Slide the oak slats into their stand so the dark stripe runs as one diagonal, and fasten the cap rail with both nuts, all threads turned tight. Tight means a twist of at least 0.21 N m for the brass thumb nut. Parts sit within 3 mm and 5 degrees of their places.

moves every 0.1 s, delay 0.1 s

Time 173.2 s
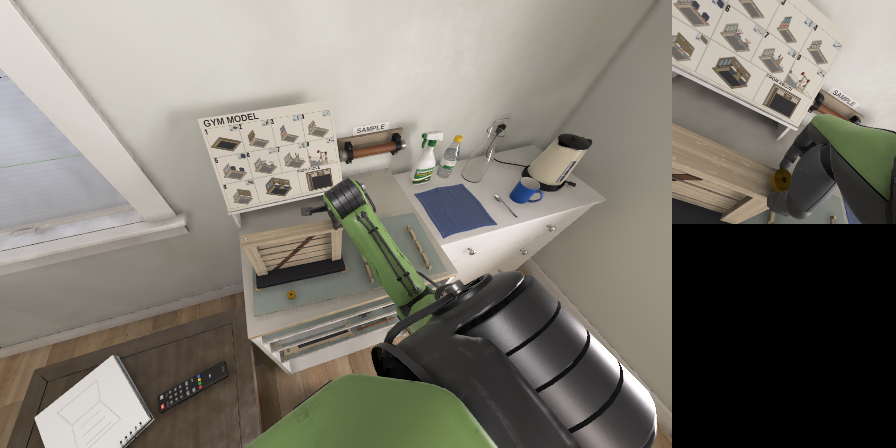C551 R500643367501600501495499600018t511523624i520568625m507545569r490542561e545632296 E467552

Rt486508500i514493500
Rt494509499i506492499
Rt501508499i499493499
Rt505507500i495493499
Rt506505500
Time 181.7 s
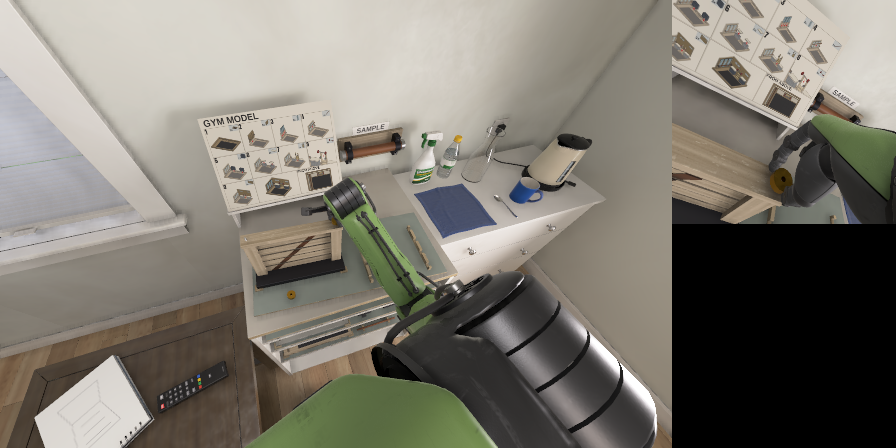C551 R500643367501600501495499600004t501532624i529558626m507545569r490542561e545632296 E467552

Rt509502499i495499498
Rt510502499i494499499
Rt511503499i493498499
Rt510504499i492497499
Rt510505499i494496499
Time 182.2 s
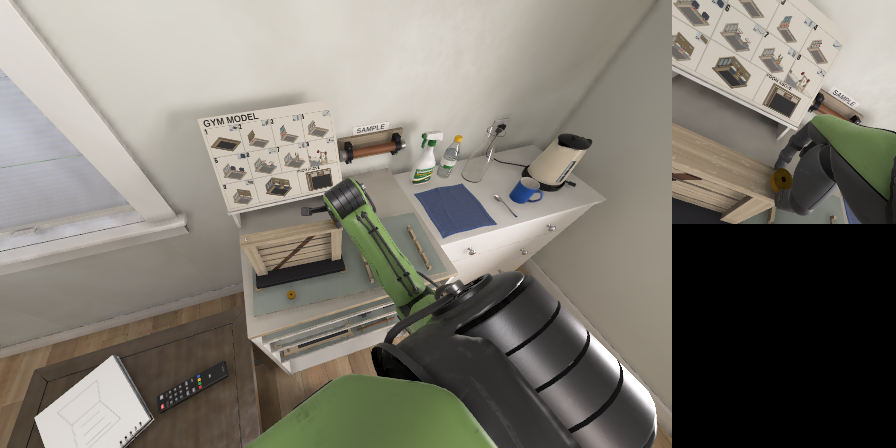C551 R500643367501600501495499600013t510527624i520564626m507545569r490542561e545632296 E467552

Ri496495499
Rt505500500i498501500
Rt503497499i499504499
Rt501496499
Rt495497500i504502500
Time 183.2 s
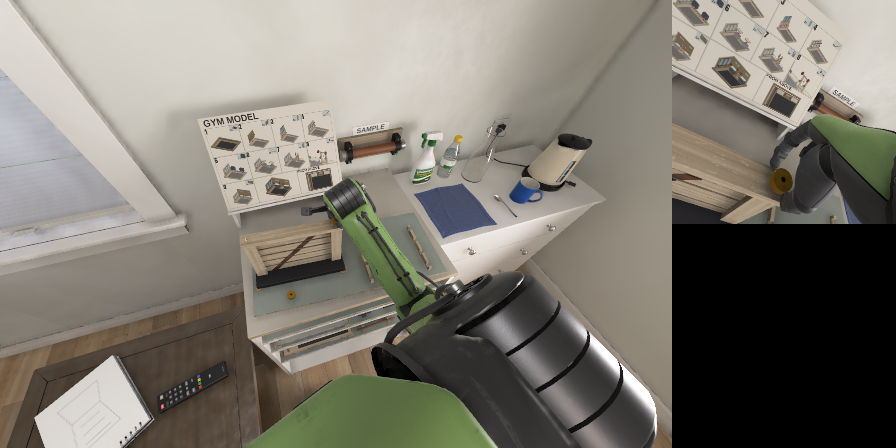C551 R500643367501600501495499600008t498530624i533561626m507545569r490542561e545632296 E467552

Rt505508500i495493499
Rt506505500
Ri497497499
Rt507503500i496498499
Rt508502499i495499498
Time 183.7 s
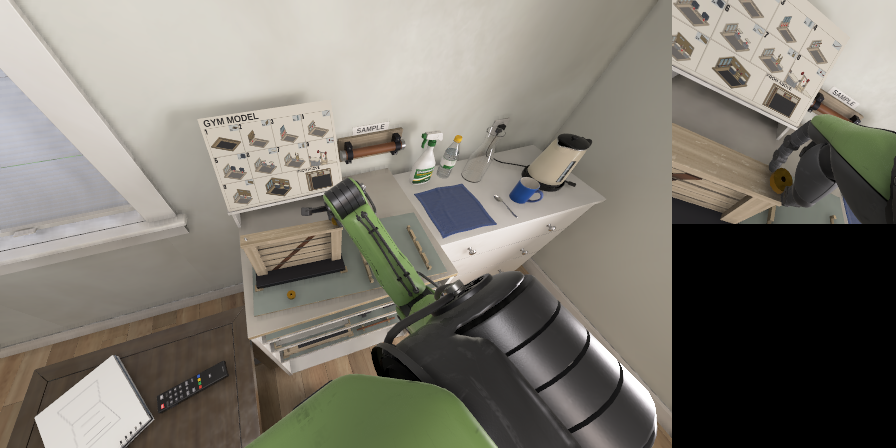C551 R500643367501600501495499600005t501532624i529558625m507545569r490542561e545632296 E467552

Rt509502499i493499499
Rt511502499i493499499
Rt511503499i492498499
Rt510505499i493496499
Rt509506498
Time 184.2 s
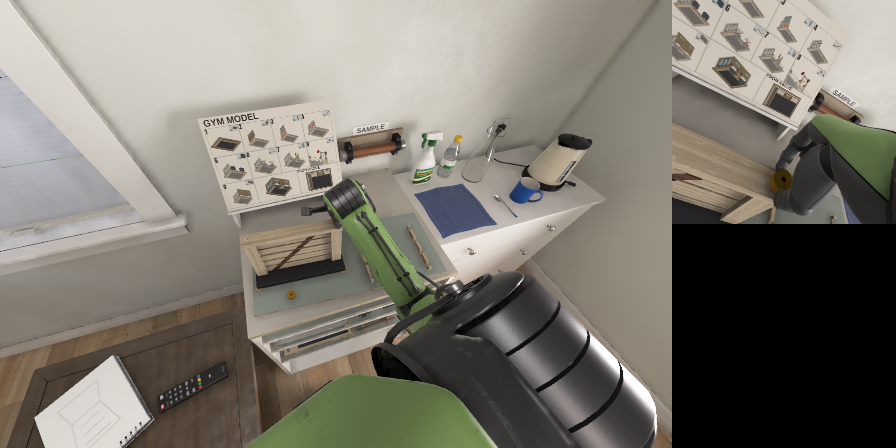C551 R500643367501600501495499600013t511527624i518564626m507545569r490542561e545632295 E467552

Rt505500500i497500500
Rt504498499i499502499
Rt502496499i499504499
Rt498497499i502503499
Rt490499500i508501500
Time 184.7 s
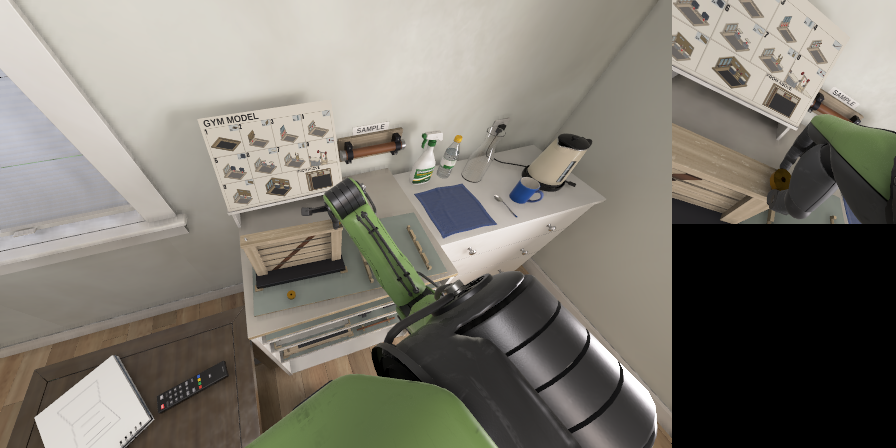C551 R500643367501600501495499600018t516523623i515568625m507545569r490542561e545632296 E467552

Rt484504500i514496500
Rt484508500i515493500
Rt491509500i509492500
Rt499508500i502492499
Rt504508500i496492499
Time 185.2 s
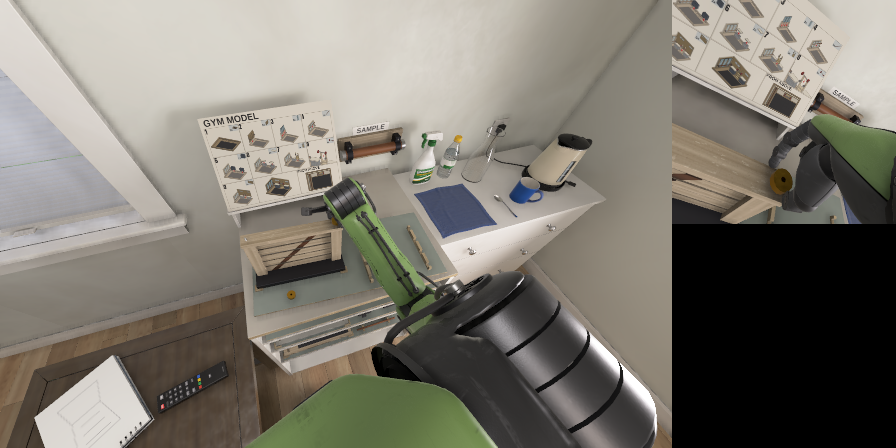C551 R500643367501600501495499600006t499532624i532560625m507545569r490542561e545632296 E467552

Rt506507500i495493499
Rt506504500i496497500
Rt506503500i496498499
Rt507502500i495498499
Rt509502499i494499498
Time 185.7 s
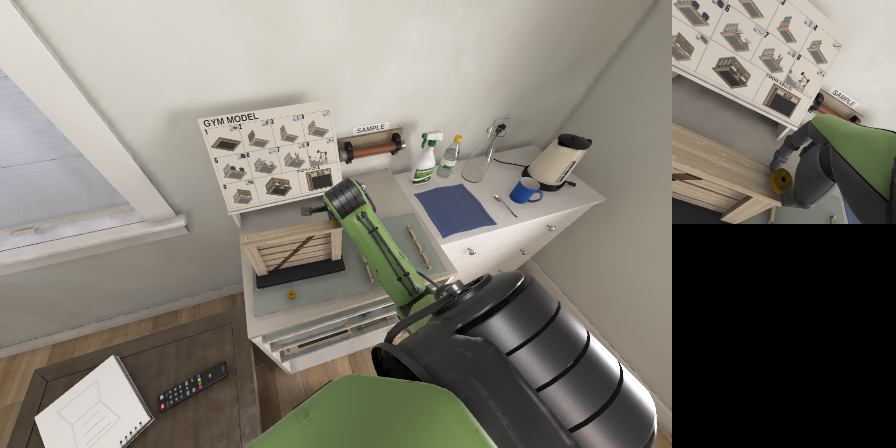C551 R500643367501600501495499600006t501531624i527559626m507545569r490542561e545632296 E467552

Rt510502499i493499499
Rt511503499i493498499
Rt511504499i493497499
Rt510505498i495495498
hold
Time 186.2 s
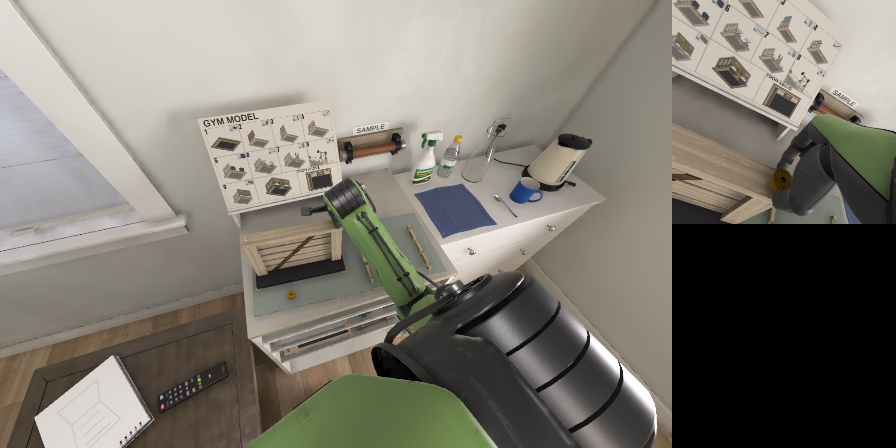C551 R500643367501600501495499600013t513527624i517565626m507545569r490542561e545632296 E467552

Rt504499500i498501500
Rt503496500i499504500
Rt501496500
Rt494498500i506502500
Rt486502500i512498500
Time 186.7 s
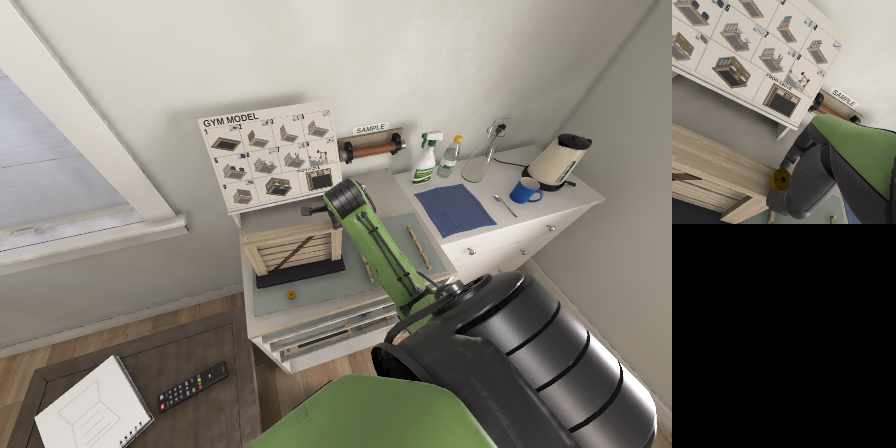C551 R501643367501600501495499600019t515523624i516568626m507545569r490542561e545632296 E467552

Rt483507500i516494500
Rt488509500i512492500
Rt495509500i504492499
Rt502508500i498492499
Rt505507499i495493498
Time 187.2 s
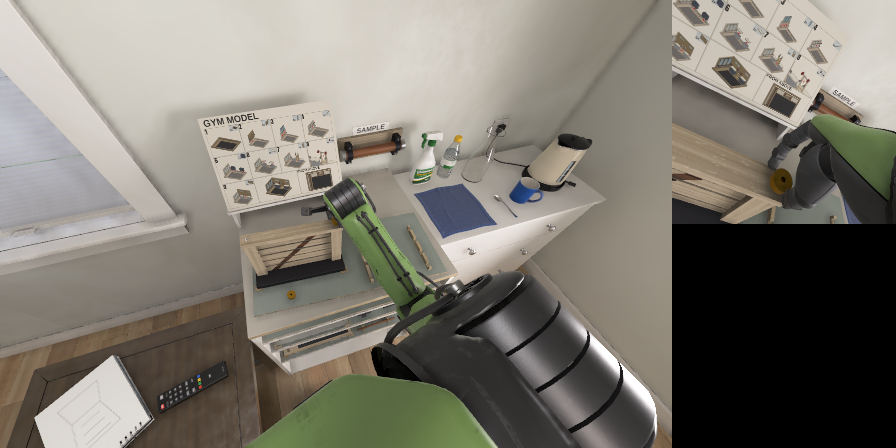C551 R500643367501600501495499600004t499532624i531558625m507545569r490542561e545632296 E467552

Rt506505500i496496499
Rt506503500
Rt507503500i496498499
Rt508502499i494499499
Rt510502499i493499499
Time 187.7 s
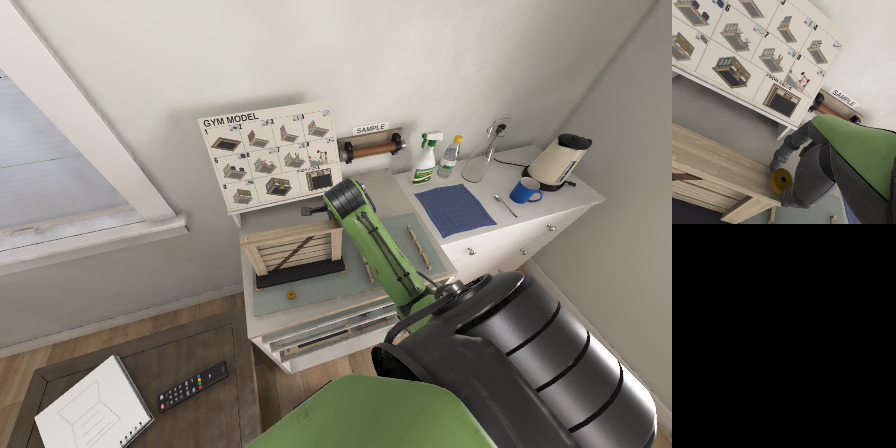C551 R500643367501600501495499600007t502531624i527560626m507545569r490542561e545632296 E467552

Rt511502499i493498499
Rt511504499i493497499
Rt510505498i493496498
Rt509506498
Rt505500499i497500499
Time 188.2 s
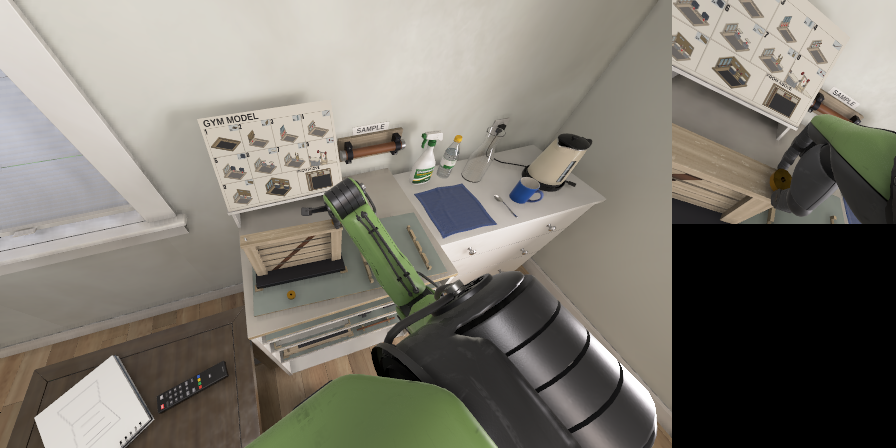C551 R500643367501600501495499600013t514526624i515565626m507545569r490542561e545632295 E467552

Rt503497500i499503500
Rt502496500i500504500
Rt496497500i503503500
Rt489500500i510500500
Rt484505500i515495500
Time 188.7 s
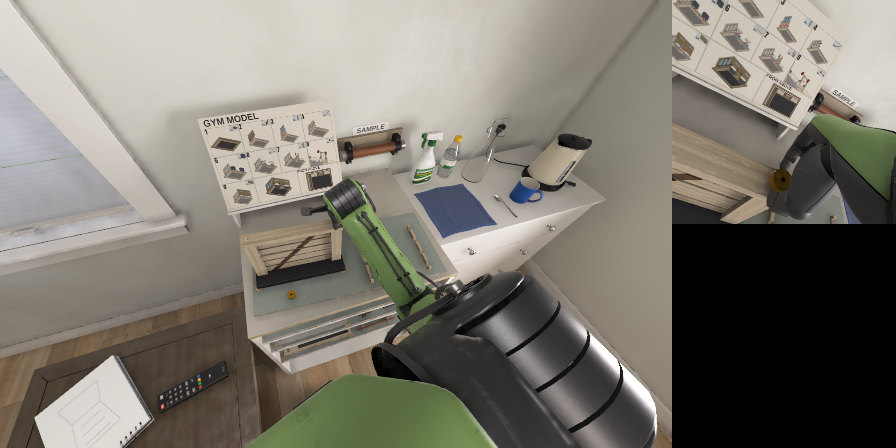C551 R500643367501600501495499600019t512523624i519568626m507545569r490542561e545632296 E467552

Rt485508500i515492500
Rt492509500i507492500
Rt500508500i500493499
Rt505508500i495493499
Rt506505500
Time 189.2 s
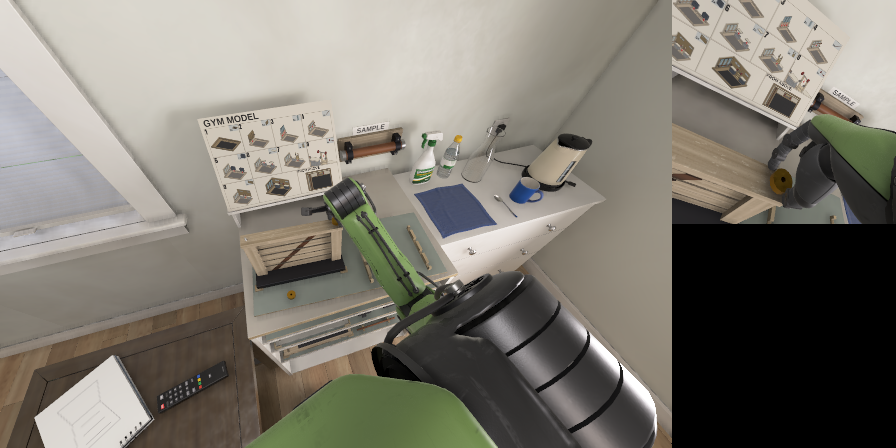C551 R500643367501600501495499600004t500532624i530558625m507545569r490542561e545632296 E467552

Rt506504500i497497499
Ri496497499
Rt507502499i495498498
Rt509502499i494499499
Rt511502499i493499499
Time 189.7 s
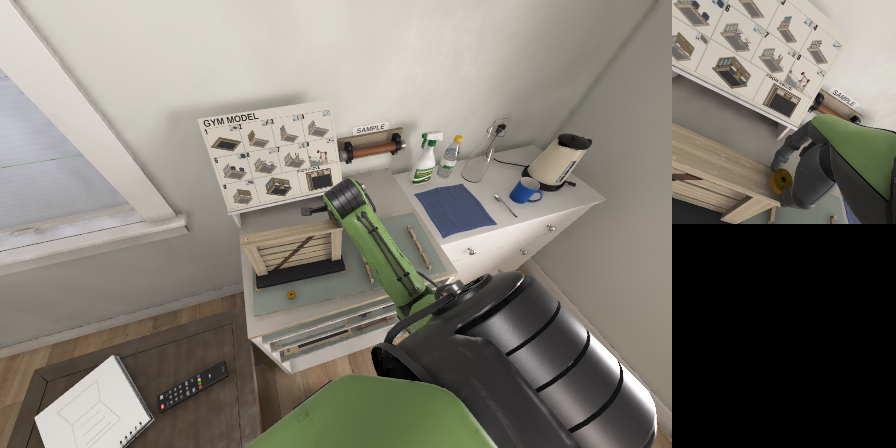C551 R500643367501600501495499600008t503530624i526561626m507545569r490542561e545632296 E467552

Rt511503499i492498499
Rt511505499i493497499
Rt510506498i495495498
Rt506501499i497500499
Rt504498500i498502500
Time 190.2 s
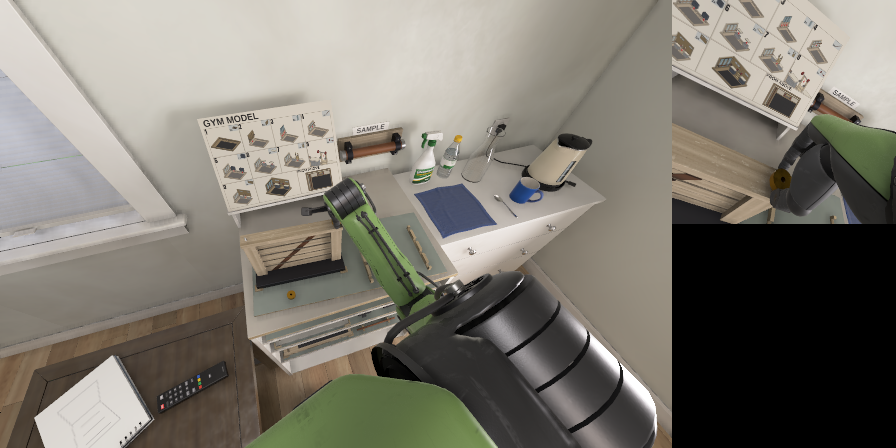C551 R500643367501600501495499600014t515526624i515565626m507545569r490542561e545632295 E467552

Rt502496500i499504500
Rt499497500i501503500
Rt492499500i507501500
Rt485503500i513497500
Rt484507500i516493500
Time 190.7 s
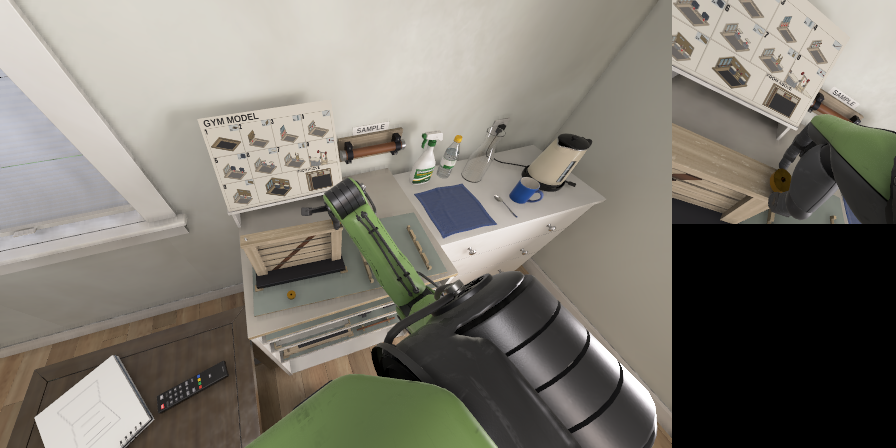C551 R500643367501600501495499600018t509524624i522568626m507545569r490542561e545632296 E467552

Rt489508499i510492499
Rt497508500i503492499
Rt503508500i497493499
Rt505507500i495493499
Rt506505500i496496499
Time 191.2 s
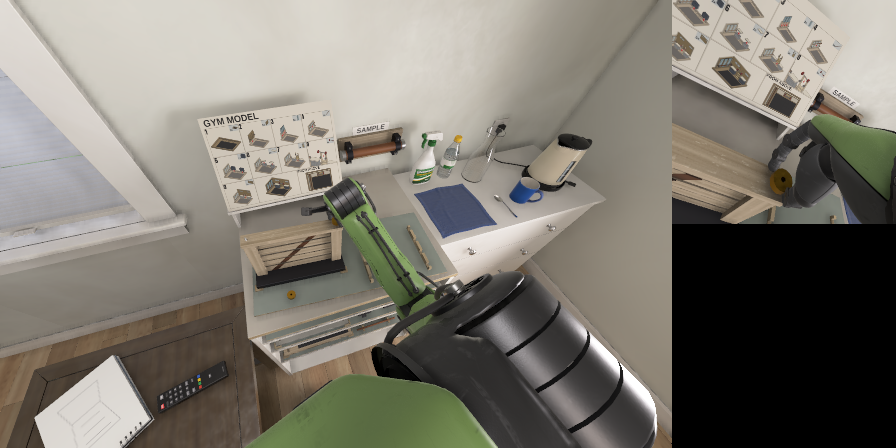C551 R500643367501600501495499600004t500533624i530558625m507545569r490542561e545632296 E467552

Rt506503500i496497499
Rt507502500i496498499
Rt509502499i495499499
Rt510502499i493499499
Rt511503499i492498499
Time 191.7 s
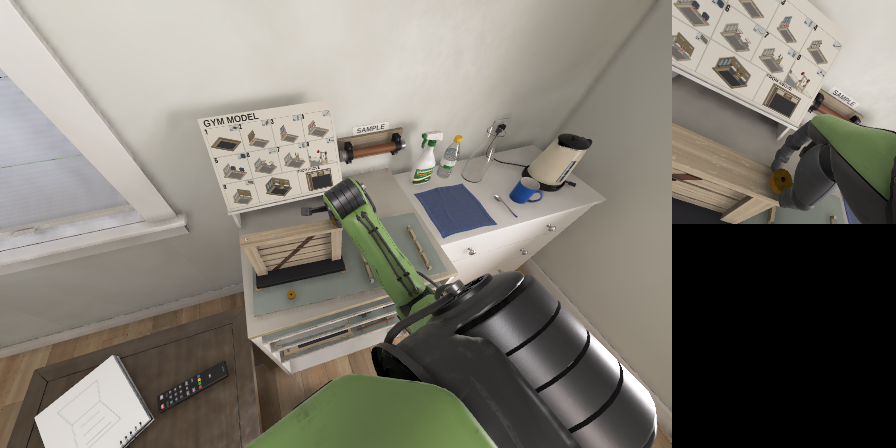C551 R500643367501600501495499600009t505529624i525562626m507545569r490542561e545632296 E467552

Rt511504498i493497498
Rt510505498i494496498
Rt508506498
Rt505500500i498501500
Rt503497500i499504500
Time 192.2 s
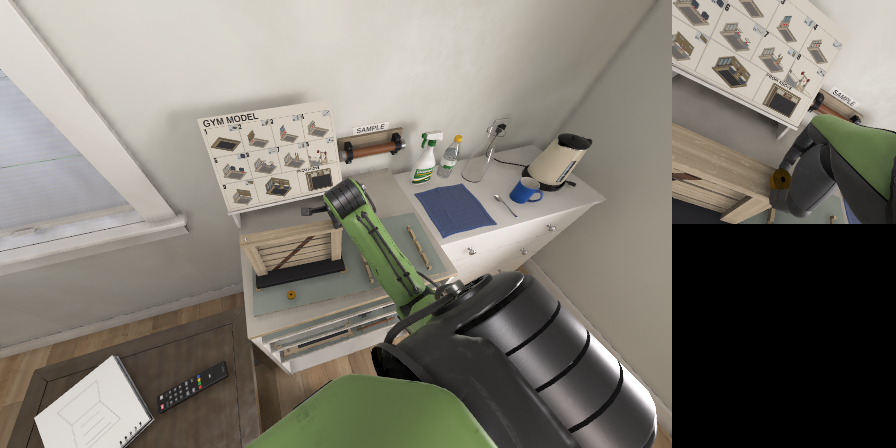C551 R500643367501600501495499600014t515526624i515565626m507545569r490542561e545632295 E467552

Rt501496500
Rt495497500i504502500
Rt488501500i511499500
Rt483506500i515494500
Rt486508500i514493500
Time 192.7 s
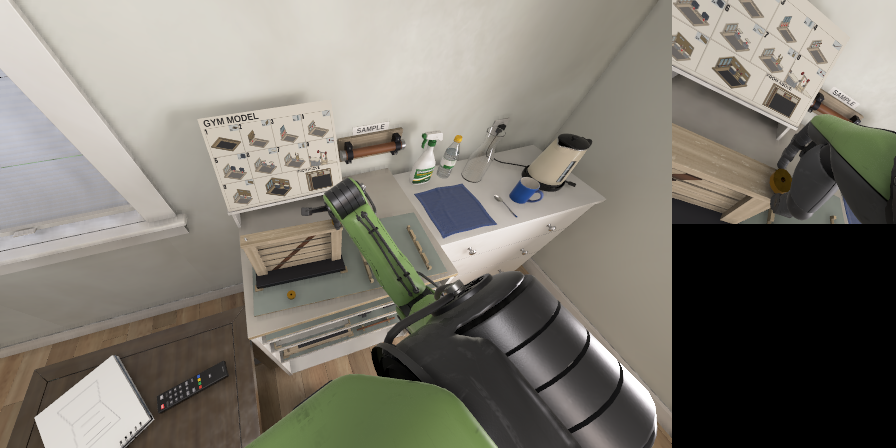C551 R500643367501600501495499600016t505525624i525567626m507545569r490542561e545632296 E467552

Rt493508500i506492500
Rt501508500i499493499
Rt506508499i495492498
Rt506505500
Rt506504500i497497499
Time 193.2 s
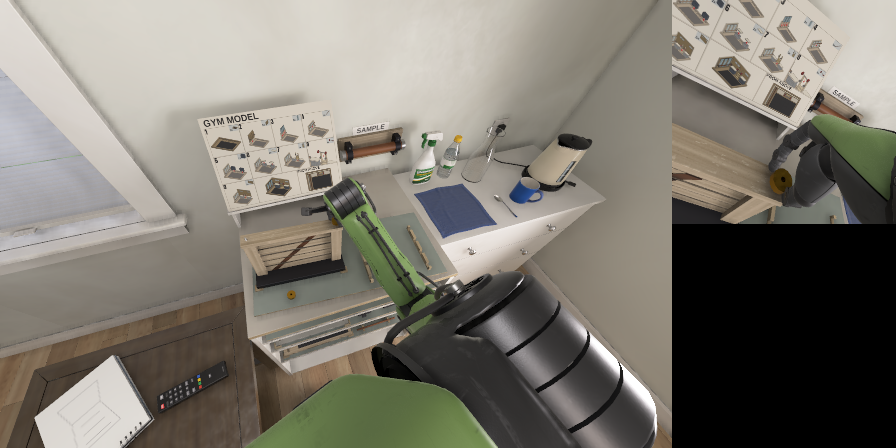C551 R500643367501600501495499600003t500533624i530558625m507545569r490542561e545632296 E467552

Rt507503500i496498499
Rt508502499i494499499
Rt509502499i493499499
Rt511502499i493498499
Rt511504499i493497499
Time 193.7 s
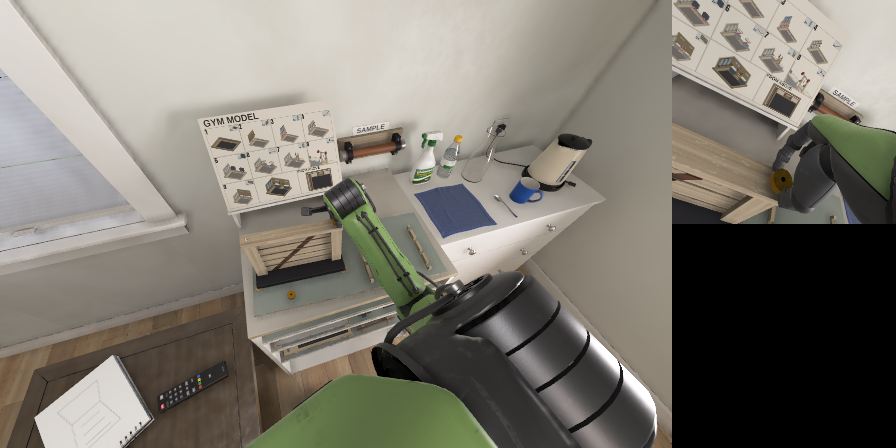C551 R500643367501600501495499600011t506528624i523562626m507545569r490542561e545632295 E467552

Rt510505499i493496499
Rt509506498
Rt506500499i497500499
Rt504498499i499503499
Rt502496500i499504499
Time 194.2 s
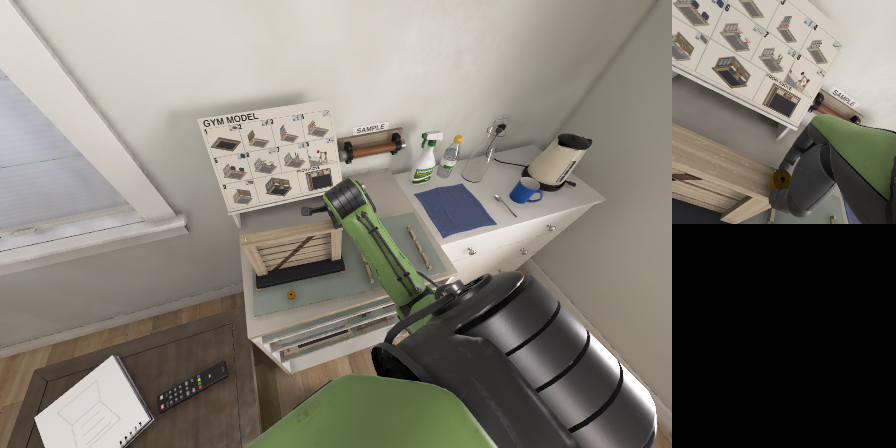C551 R500643367501600501495499600015t516525624i515566626m507545569r490542561e545632295 E467552

Rt498497500i502503500
Rt490499500i508500500
Rt484504500i514496500
Rt484508500i515493500
Rt491509500i509492500
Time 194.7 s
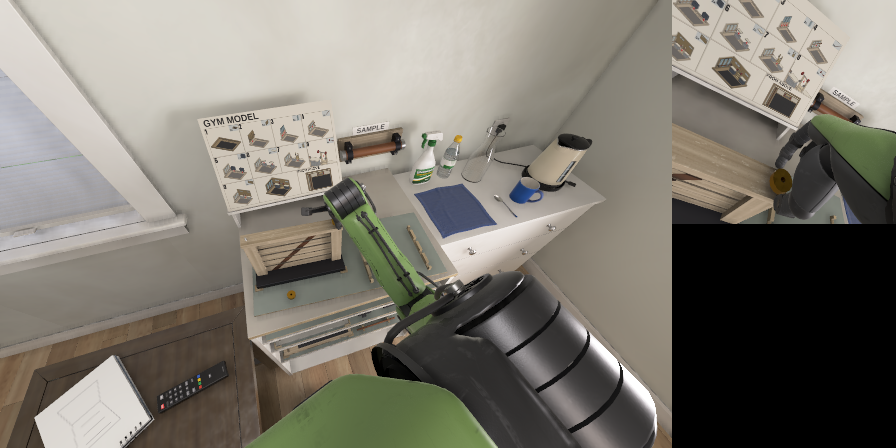C551 R500643367501600501495499600014t502526624i528565626m507545569r490542561e545632296 E467552

Rt499508500i502492499
Rt504508500i496492499
Rt505507500i495493499
Rt506504500i496497500
Rt506503500i496498499
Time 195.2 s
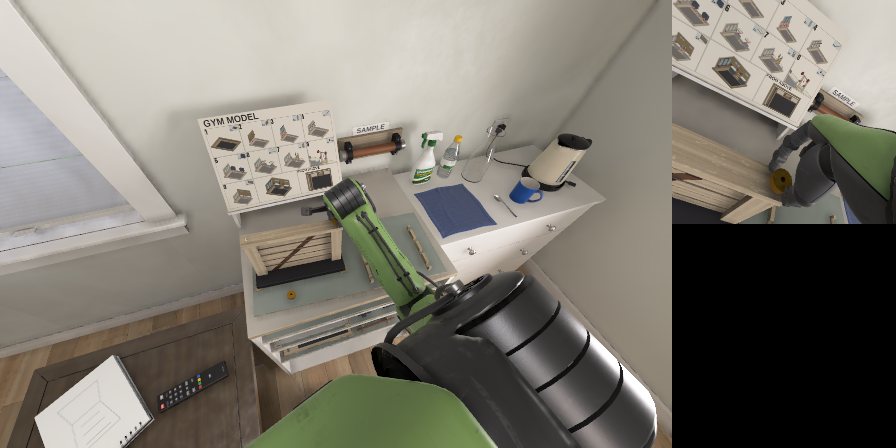C551 R500643367501600501495499600004t500533624i529558626m507545569r490542561e545632296 E467552

Rt507502499i495498498
Rt509502499i494499498
Rt510502499i493499499
Rt511503499i493498499
Rt511504499i493497499
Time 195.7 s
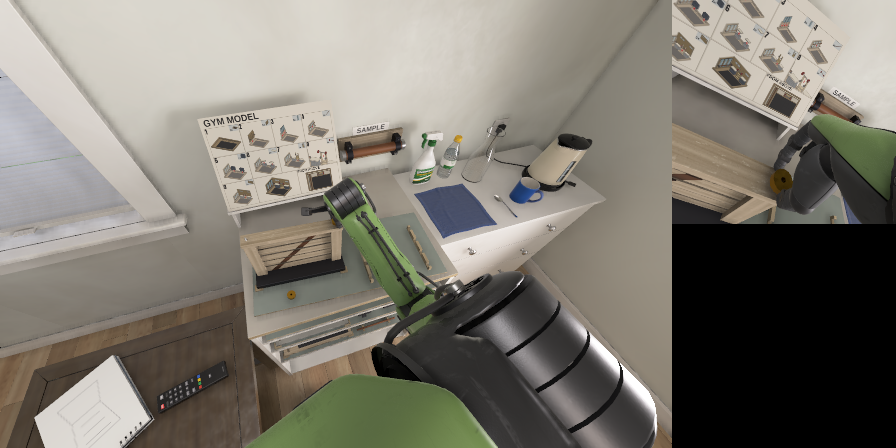C551 R500643367501600501495499600012t508527624i521563626m507545569r490542561e545632296 E467552

Rt510505499
Ri497495499
Rt504499500i498501500
Rt503496500i499504500
Rt501496499
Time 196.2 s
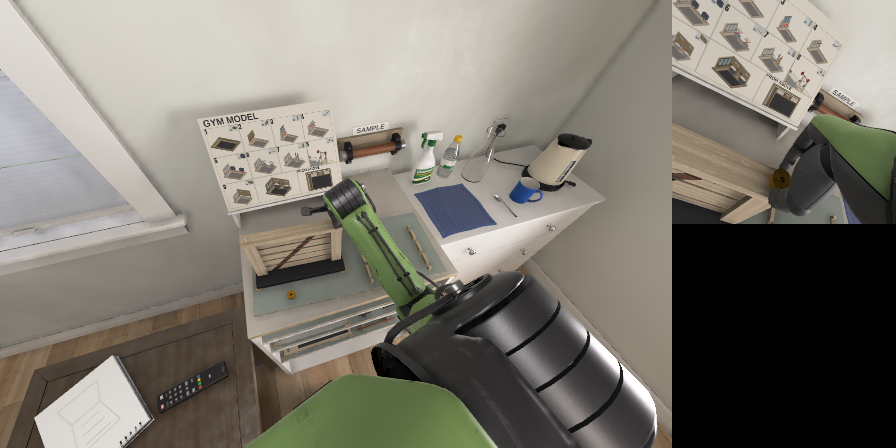C551 R500643367501600501495499600016t516525624i515566626m507545569r490542561e545632296 E467552

Rt494498499i506502499
Rt486502500i512498500
Rt483507500i516494500
Rt487509500i511492500
Rt495508500i504492499
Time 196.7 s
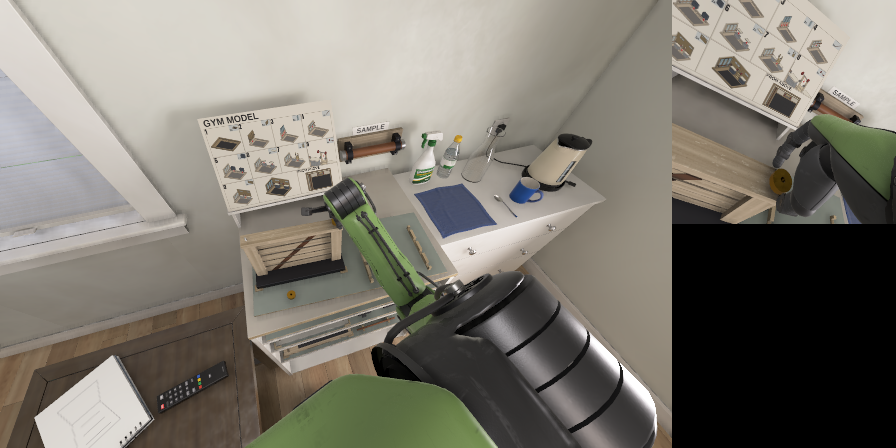C551 R500643367501600501495499600011t500528624i531563626m507545569r490542561e545632296 E467552

Rt502508500i498493499
Rt506507500i496493499
Rt506505500i496496499
Rt506504500
Rt507502500i496498499
